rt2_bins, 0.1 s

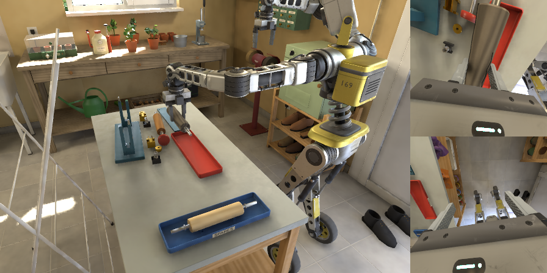R 436 32 412, 0 0 -100, 0 -100 0, 110. L 375 596 181, 0 1 -100, -21 -98 -1, 44. Base. Camera -563 1129 720, 70 -51 -51, -59 -81 0

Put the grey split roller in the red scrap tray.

0 128 128 128 128 128 128 0 119 120 113 128 128 128 176 128 128 128
